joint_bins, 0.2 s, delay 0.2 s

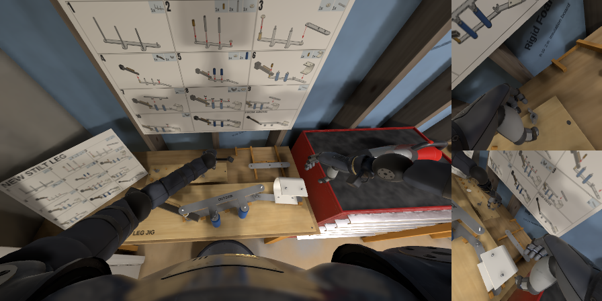R joints 17 100 -51 123 78 -17 7, 385 -362 251, -1 9 -100, 90 43 3, 48, tips 15 15 124, 21 78 126, 4 78 125, -12 79 122, -28 81 110. L joints 35 10 -62 63 1 -52 62, 590 44 29, 3 0 -100, -100 0 -3, 35, tips 15 -12 124, 15 -82 125, 6 -43 75, -10 -40 66, -21 -39 60. Torso joints 906. Base. Camera 124 -4 777, 59 -3 -80, -4 -100 0

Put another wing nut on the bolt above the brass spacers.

128 128 128 128 129 128 127 126 128 128 128 128 128 128 128 128 128 128 128 128 128 128 128 128 128 128 127 128 128 128 93 128 128 128 128 128 128 128 128 128 128 128 128 128 128 128 128 128 128 128
